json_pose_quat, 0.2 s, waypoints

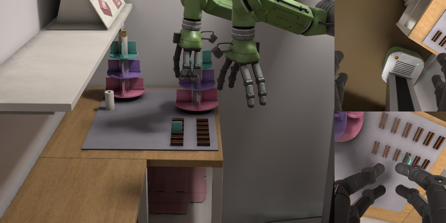R 525 -4 189, 13 1 -99, -17 98 -1, 14, tips 18 -15 147, 18 15 147, -18 15 147, -18 -15 147. L 431 301 232, 0 0 -100, 30 -95 0, 126, tips 18 74 147, 18 -74 147, -18 -74 147, -18 74 147. Base. Camera 823 1598 721, -14 -92 -37, -99 15 -1
{"right": {"position": [0.525, -0.004, 0.189], "rotation": [0.063, -0.087, 0.994, -0.002], "gripper": 0.014, "thumb": [0.018, -0.015, 0.147], "index": [0.018, 0.015, 0.147], "middle": [-0.018, 0.015, 0.147], "ring": [-0.018, -0.015, 0.147]}, "left": {"position": [0.431, 0.301, 0.232], "rotation": [0.001, 0.988, 0.152, -0.001], "gripper": 0.126, "thumb": [0.018, 0.074, 0.147], "index": [0.018, -0.074, 0.147], "middle": [-0.018, -0.074, 0.147], "ring": [-0.018, 0.074, 0.147]}, "base": [0.000, 0.000, 0.000]}

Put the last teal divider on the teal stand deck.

{"right": {"position": [0.550, 0.050, 0.102], "rotation": [0.069, 0.074, 0.995, -0.006]}, "left": {"position": [0.431, 0.302, 0.231], "rotation": [-0.001, 0.988, 0.151, 0.001]}, "base": [0.000, 0.001, 0.000]}
